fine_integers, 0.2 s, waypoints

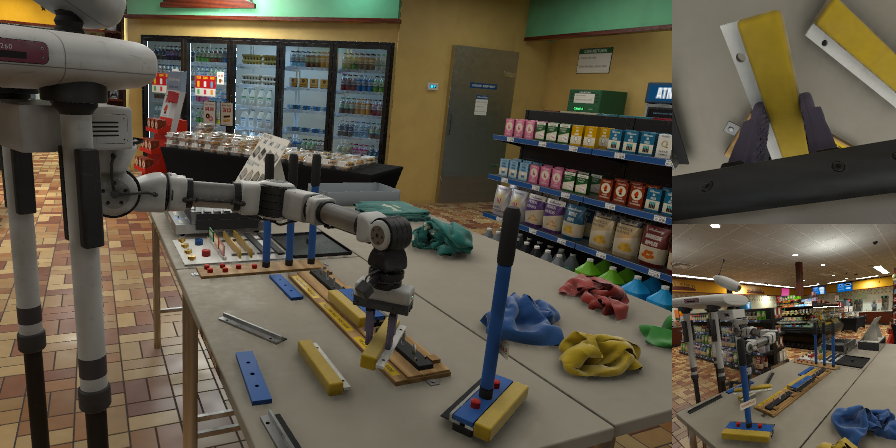R 534 -514 105, -1 1 -100, -37 93 2, 31. Base. Camera -286 -1088 583, 73 64 -24, 66 -74 6
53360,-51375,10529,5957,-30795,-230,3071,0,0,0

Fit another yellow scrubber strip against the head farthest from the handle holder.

57144,-49919,10533,9925,-29793,-191,8,6,-26,-2
